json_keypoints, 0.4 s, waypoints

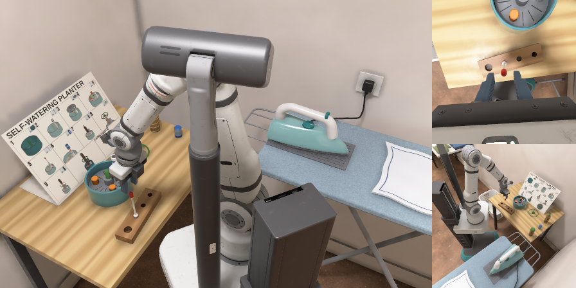R 344 236 180, 13 9 -99, 57 -82 0, 33. Base. Camera -537 329 1107, 68 -29 -67, -40 -91 -1
{"arm": {"points": [328.5, 224.8, 298.3, 329.2, 257.6, 179.8, 359.5, 213.6, 179.8]}, "base": [0.0, 0.0, 0.000]}

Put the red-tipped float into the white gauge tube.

{"arm": {"points": [327.6, 224.6, 261.5, 328.1, 257.4, 143.0, 358.7, 213.7, 143.1]}, "base": [-0.1, 0.0, 0.000]}
